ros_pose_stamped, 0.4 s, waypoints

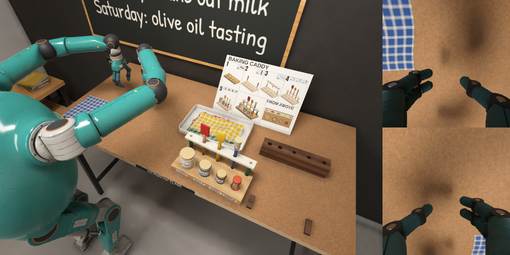R 612 -128 114, 8 0 -100, -100 -4 -8, 46, tips 0 -32 145, 12 31 146, -12 31 147. L 608 69 116, 8 0 -100, 100 3 8, 46, tips 0 32 146, 12 -31 147, -12 -31 146. Base. Camera -128 -782 828, 61 35 -71, 50 -87 0
right_pose: {position: {x: 0.6119, y: -0.1277, z: 0.1142}, orientation: {x: -0.720, y: 0.693, z: -0.029, w: 0.028}}
right_gripper: {position: 0.0457}
right_thumb: {thumb_x: 0.0000, thumb_y: -0.0319, thumb_z: 0.1453}
right_index: {index_x: 0.0115, index_y: 0.0309, index_z: 0.1465}
right_middle: {middle_x: -0.0115, middle_y: 0.0310, middle_z: 0.1465}
left_pose: {position: {x: 0.6080, y: 0.0686, z: 0.1163}, orientation: {x: 0.697, y: 0.716, z: 0.028, w: 0.028}}
left_gripper: {position: 0.0460}
left_thumb: {thumb_x: 0.0000, thumb_y: 0.0322, thumb_z: 0.1456}
left_index: {index_x: 0.0115, index_y: -0.0310, index_z: 0.1466}
left_middle: {middle_x: -0.0115, middle_y: -0.0307, middle_z: 0.1462}
base: {forward: 0.0000, left: 0.0000, turn_left: 0.000}

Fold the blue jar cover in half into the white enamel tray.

right_pose: {position: {x: 0.6122, y: -0.1283, z: 0.1140}, orientation: {x: -0.720, y: 0.693, z: -0.029, w: 0.029}}
right_thumb: {thumb_x: 0.0000, thumb_y: -0.0320, thumb_z: 0.1452}
right_index: {index_x: 0.0115, index_y: 0.0314, index_z: 0.1464}
right_middle: {middle_x: -0.0115, middle_y: 0.0311, middle_z: 0.1465}
left_pose: {position: {x: 0.6082, y: 0.0681, z: 0.1162}, orientation: {x: 0.697, y: 0.716, z: 0.029, w: 0.027}}
left_gripper: {position: 0.0458}
left_thumb: {thumb_x: 0.0000, thumb_y: 0.0323, thumb_z: 0.1456}
left_index: {index_x: 0.0115, index_y: -0.0311, index_z: 0.1466}
left_middle: {middle_x: -0.0115, middle_y: -0.0308, middle_z: 0.1461}
base: {forward: -0.0059, left: 0.0391, turn_left: 0.000}
